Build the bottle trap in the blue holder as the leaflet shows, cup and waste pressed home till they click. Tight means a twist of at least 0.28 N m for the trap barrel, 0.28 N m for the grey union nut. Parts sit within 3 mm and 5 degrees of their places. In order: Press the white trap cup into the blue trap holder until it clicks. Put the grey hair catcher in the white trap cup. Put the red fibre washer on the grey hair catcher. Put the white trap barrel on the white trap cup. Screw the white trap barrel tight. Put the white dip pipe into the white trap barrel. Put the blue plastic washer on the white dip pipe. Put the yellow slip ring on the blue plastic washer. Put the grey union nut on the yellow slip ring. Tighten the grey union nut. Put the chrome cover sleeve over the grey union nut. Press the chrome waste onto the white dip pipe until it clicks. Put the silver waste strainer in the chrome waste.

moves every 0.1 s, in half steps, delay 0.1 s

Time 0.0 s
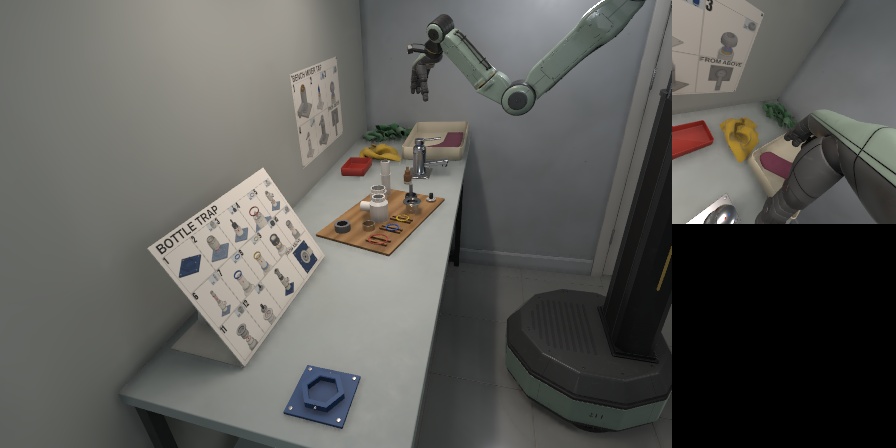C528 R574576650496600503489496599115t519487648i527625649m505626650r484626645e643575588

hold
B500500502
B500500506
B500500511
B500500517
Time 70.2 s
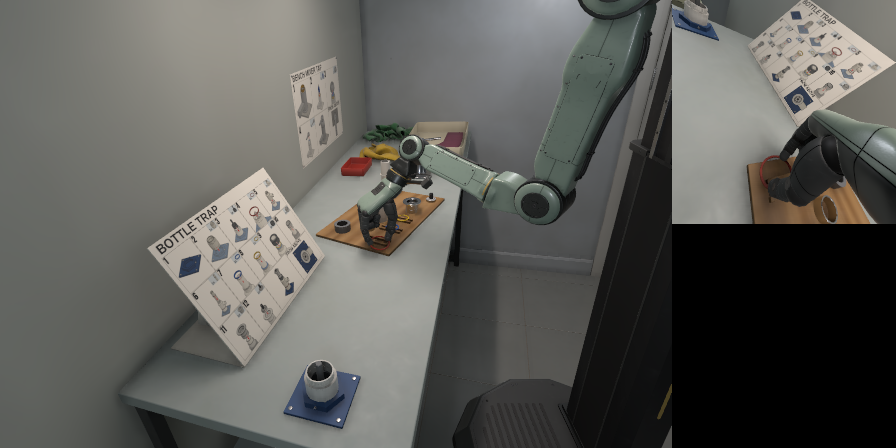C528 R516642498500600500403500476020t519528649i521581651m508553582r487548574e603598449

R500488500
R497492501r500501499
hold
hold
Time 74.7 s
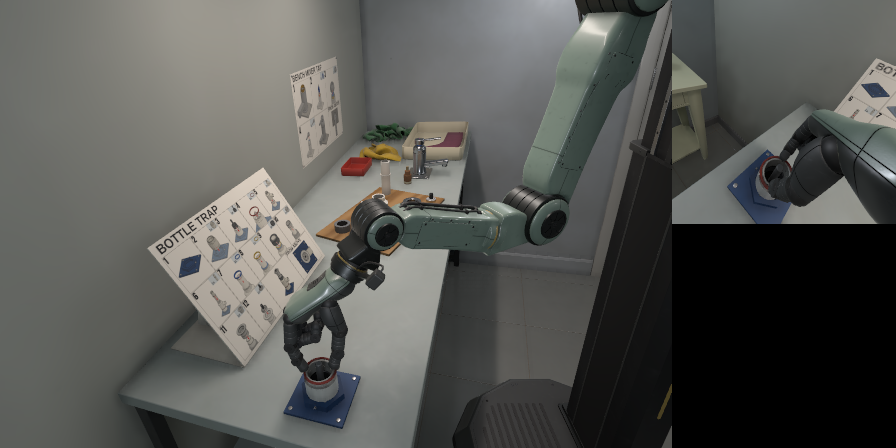C528 R478632377501597475400501502020t519528649i521581651m508552580r487550572e587595426

hold
hold
hold
Rt501506498i500493498m500500501r500500501
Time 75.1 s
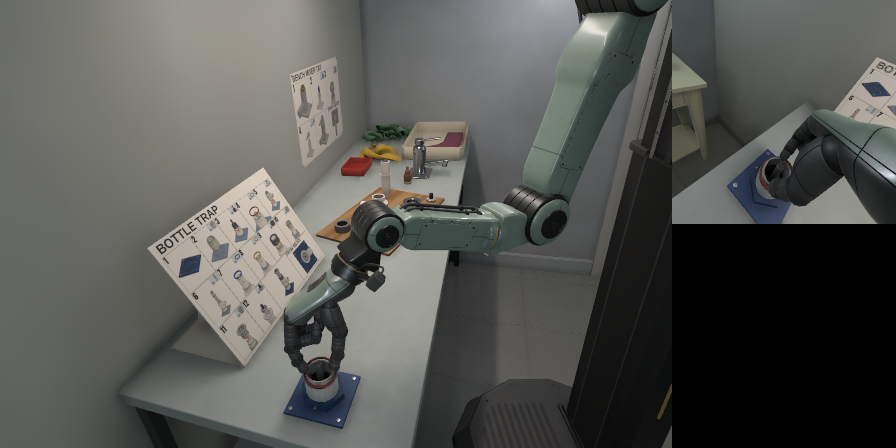C528 R478633378501597475400501502020t519528649i521581651m508552580r487550572e587595426

Rt501501499i500500499m500500503r500499504
Rt501495499i499506499m500501505r500499506
R502498501t501494500i499509500m500501505r500499506
R502488501t500494500i499508500m500501504
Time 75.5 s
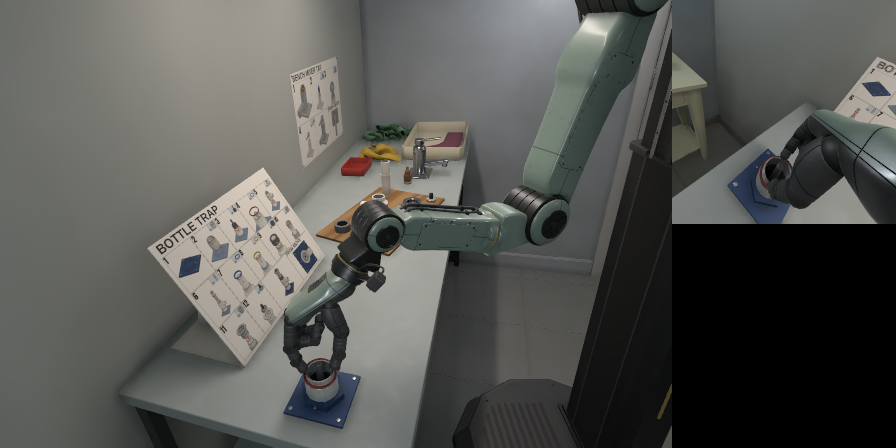C528 R479633377501597475400501502024t519526648i520585650m508553584r487549577e587595426

R499478502m500500503
R498466506i500501500m500500502r500500501
R500460506m500500502
R501472504m500499502
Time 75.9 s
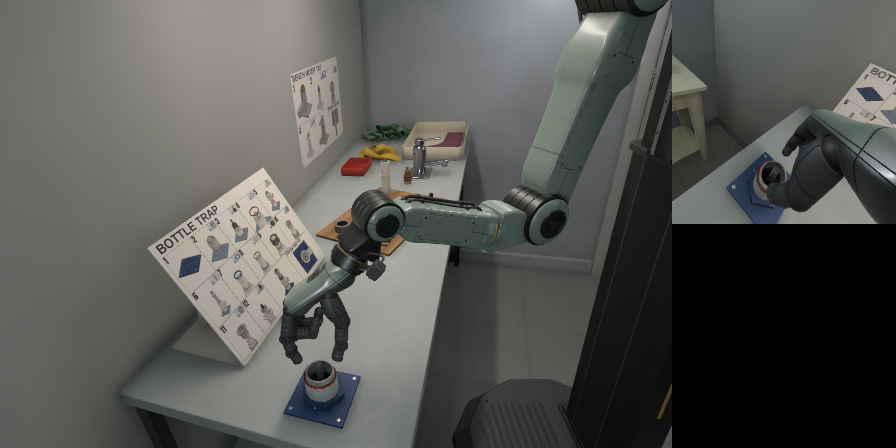C528 R479627378500597475400501502031t519522648i519591650m508553588r487549580e587595426

R499486502i500499500
hold
hold
hold
Rt500499500i500502500
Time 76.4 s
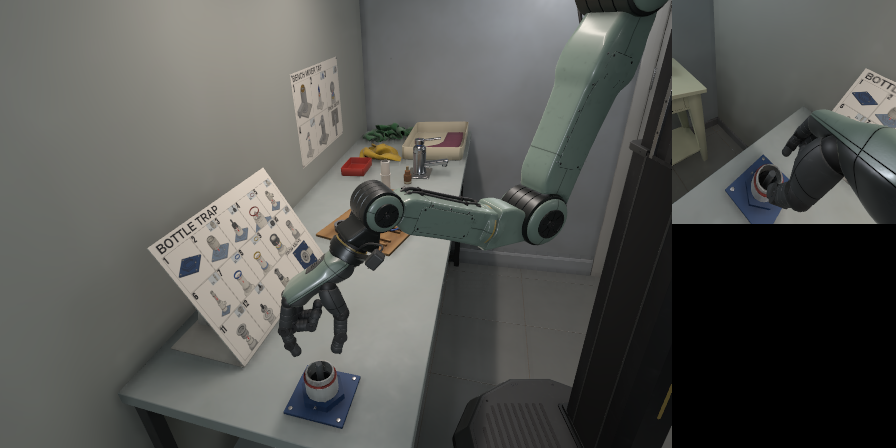C528 R479624379501597475400501502031t519521648i519591650m508552590r487549580e586595426

Rt500492502i501510502m499501511
Rt500480502i505520502m498517541
Rt501476500i509526499m497551555
Rt500476497i507518498m499566542
Rt500484497i506513498m502546516
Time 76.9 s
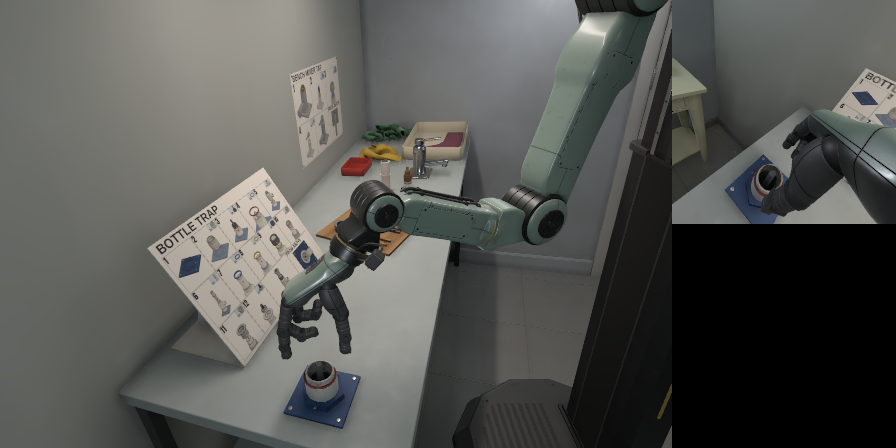C528 R479624379501597475400501502070t519503650i525612652m506572634r487549580e586595426

Rm503525501
Rm502511499
hold
Ri500501500
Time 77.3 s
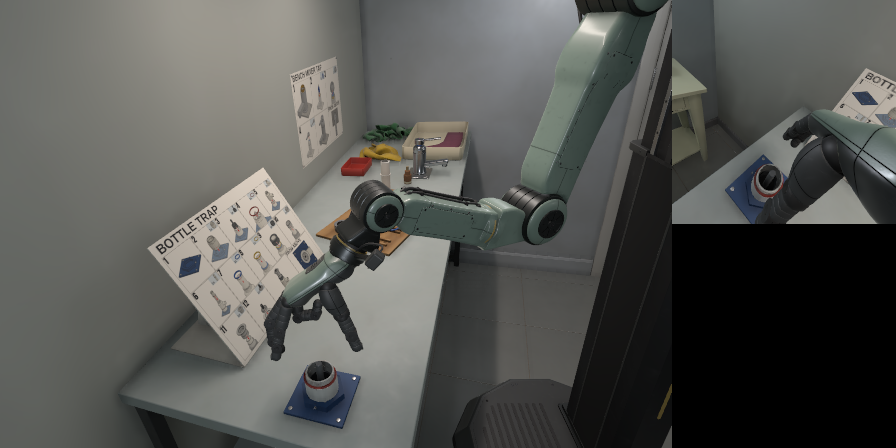C528 R479624379501597475400501502115t519487647i531625649m508623650r487549580e586595426

R503498505t500502501i500496501m500497500
R506498521t500506501i500491501m500493500
R509496543t500509501i500489500m500490500
R517494566502496501500t500511501i500490500m500490500
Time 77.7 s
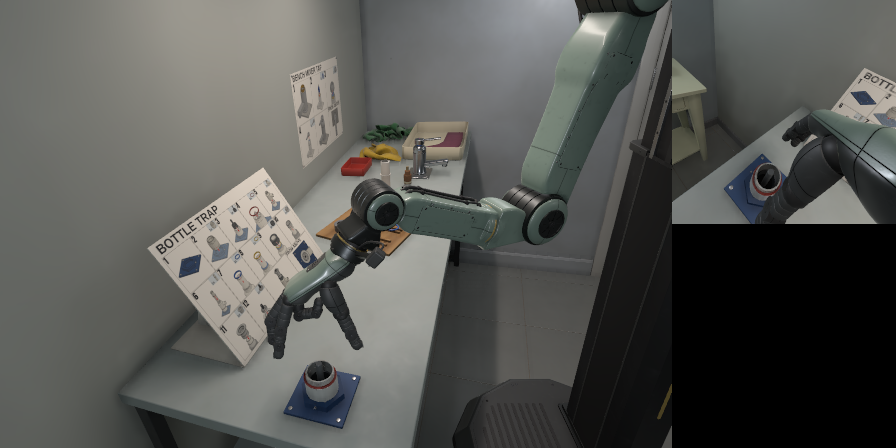C528 R479624381501597475400501502113t519489648i530619650m508622650r487549580e587595426

R521492580504492501500t500509501i500491500m500490501
R524494591504490499500t500506500i500490500m500490500
R526494598504490499500t500503498i500490500m500489500
R525494600504488499500t500503498i500490500m500489500
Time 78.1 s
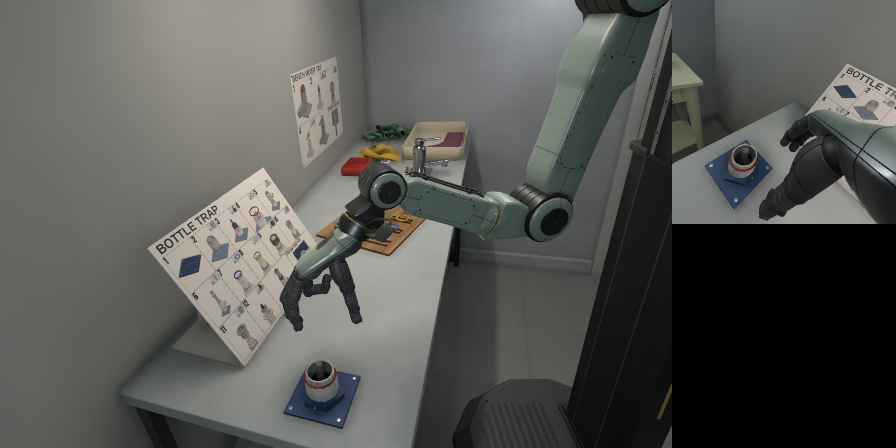C528 R484623398501597477400501497086t519502650i530606650m508608650r487549580e592597432

R526494598504488499500t500506500i500495500m500490500
R526492598504488499500t500509500i500496500m500495500
R525494600506488500500t500510500i500496500m500496500
R525494600506486500500t500510500
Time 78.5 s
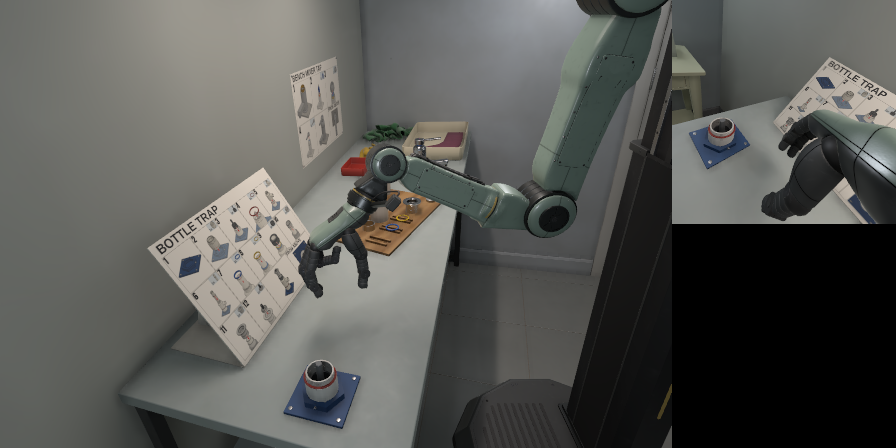C528 R490621420503598480401500488069t519508649i530597650m508596650r487549580e597598437

R525494600506486500500t500504500i500497500m500496500r500500499
R525494600506486500500t501513499i500492499m500492498r500500497
R525494600506486500500t500501500i501500500m500501500r500500501
R525494600506486500500t500499500i500503500r500500501
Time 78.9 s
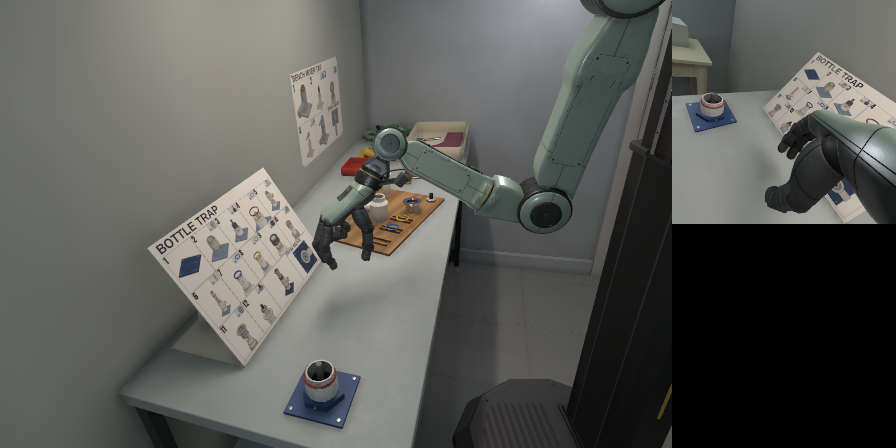C528 R495620443503599484403500478053t520519649i530591650m508590649r487549578e598598442

R526496598506486500500t500497500
R525496600506486500500t500499500m500501500
R525496600506486500500
R525496600506486500500
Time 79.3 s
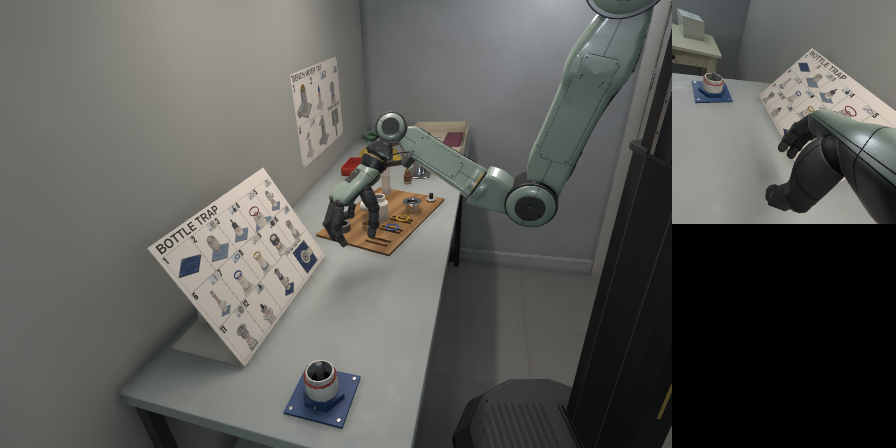C528 R501619465503599489406499467056t520519649i530594650m508594650r487549579e595597448

R525496600506486500500
R525496600506486500500
R526498598506486502500
R525498600506488502500
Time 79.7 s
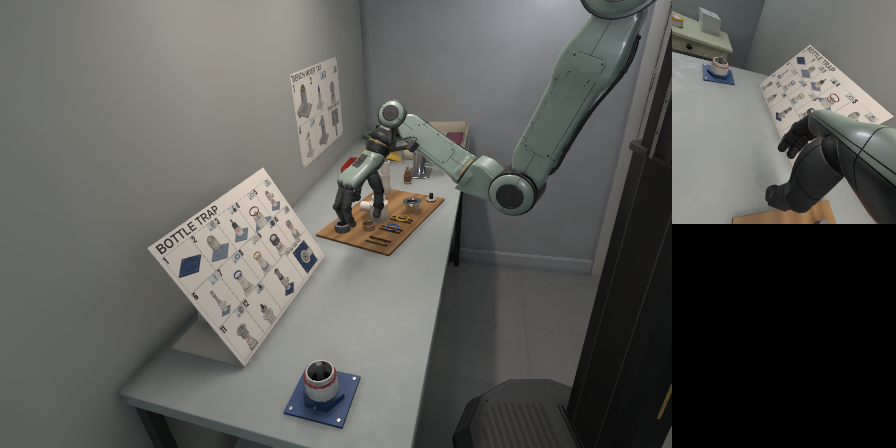C528 R507618487503600493410500457056t520518649i530594650m508594650r487549579e591595458

R525500600506488500500
R526500598504488501500
R527502599504488501500
R527502601506488502500
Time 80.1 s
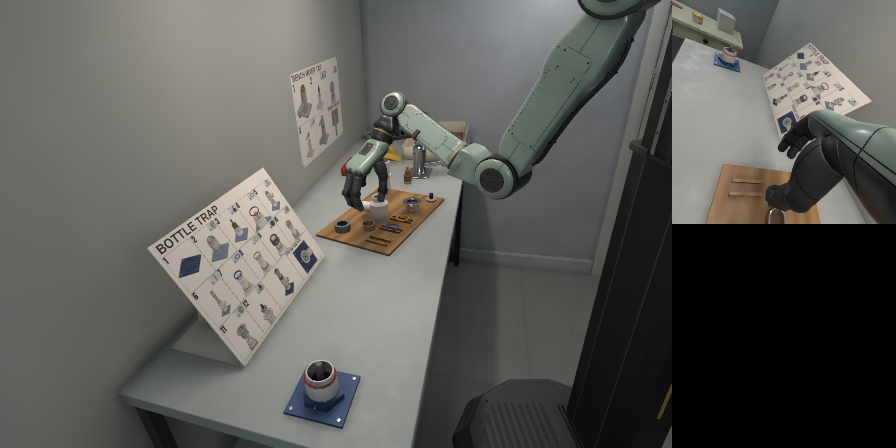C528 R513618510502600496415499448056t520518649i530594650m508594650r487549579e587590470

R526504598506490502500
R523508587504492501500
R521510574504492501500
R515512557
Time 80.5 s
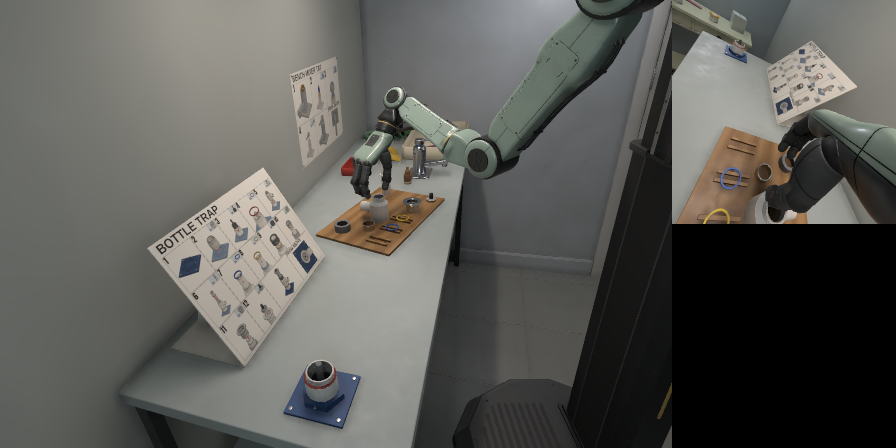C528 R518619531500600498419499441056t520518649i530594650m508594650r487549579e585583484

R511514539
R506512521
R501508509
R499504502
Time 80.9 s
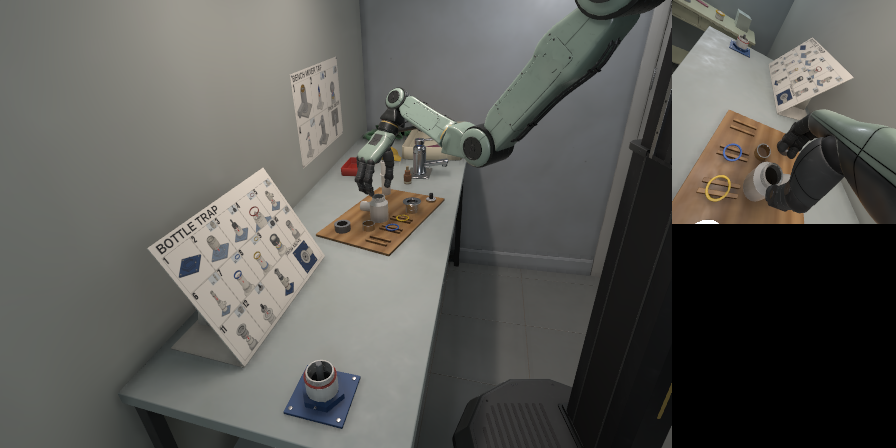C528 R521622541500600499420499440056t520518649i530594650m508594650r487549579e585579490

R500502500
hold
hold
hold
R500520500500498500500
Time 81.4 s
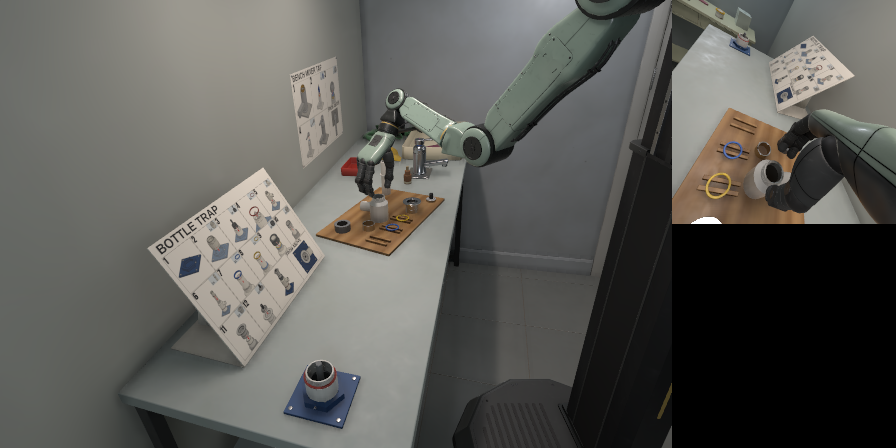C528 R521623541500600500420500440056t520518649i530594650m508594650r487549579e585579490

R501538498
R501536498
R500524500
R500512500502500501500
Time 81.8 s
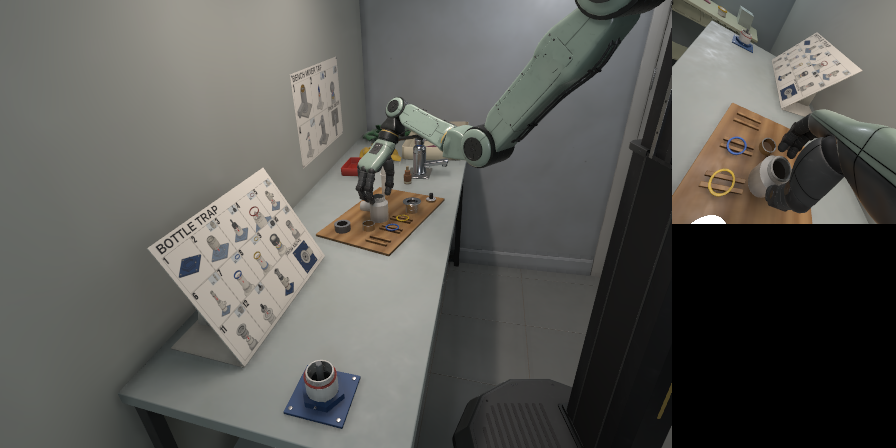C528 R521630541500600500421500439056t520518649i530594650m508594650r487549579e585579490

hold
hold
R498500499t500502500i500498500m500498500
Rt500505500i500495500m500495500
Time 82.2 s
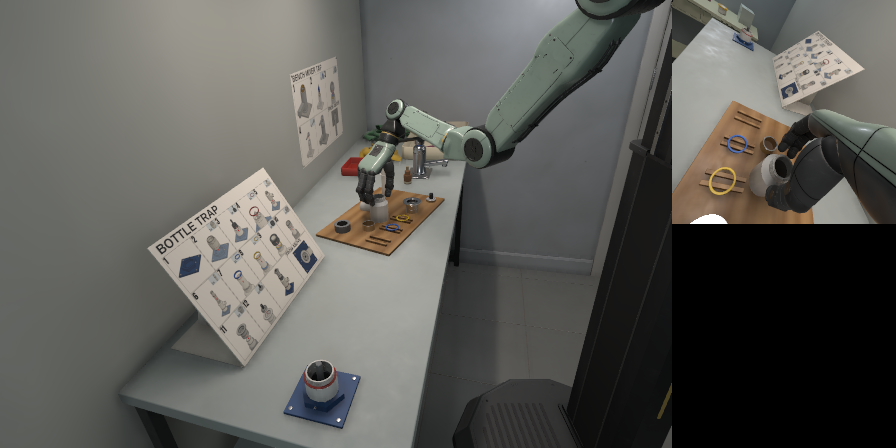C528 R521630541500600500421500439056t520518649i530594650m508594650r487549579e585580490

Rt500505500m500495500
Rt500505500i500495500m500495500
Rt500504500i500495500m500495500
Rt500504500i500495500m500495500
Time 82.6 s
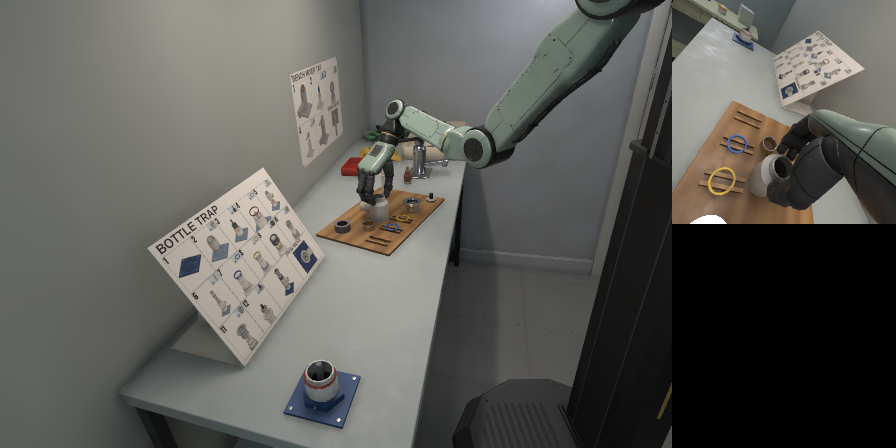C528 R521631541500600500421500439044t520524649i530588650m508587650r487549579e585580490

Rt500504500i500495500m500495500
Rt500504500i500495500m500495500
R501496498t500499500i500495500m501500500
R499482491t500501500i500499500m500499500
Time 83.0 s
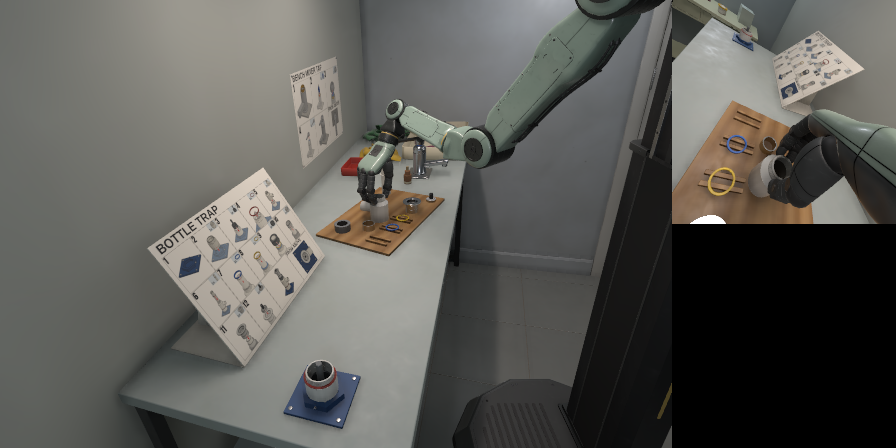C528 R521630541500600500421500439036t520527649i531582650m508583650r487549579e585580490

R496468480t500508499i500498499m500497499r500500499
R488464452500504500500t501515497i500496498m499494498r500500496
R482466425500510500500t501512498
R477470407502512501500t501512497i499494499m500494498r500500496
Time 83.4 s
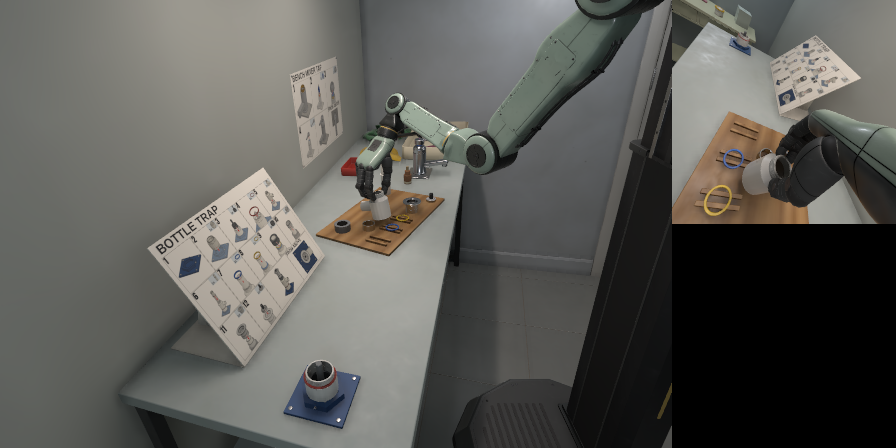C528 R519624534500600501419500441033t520529649i531581650m508582650r487549577e585582486

R475474400501514503500t501513497i499493499m500493498r500500497
R474478395501516503500t501515496i499492498r500500497
R474480395501518503500t501516496i499491498m500492497r500501497
R474482395501518503500r500501497
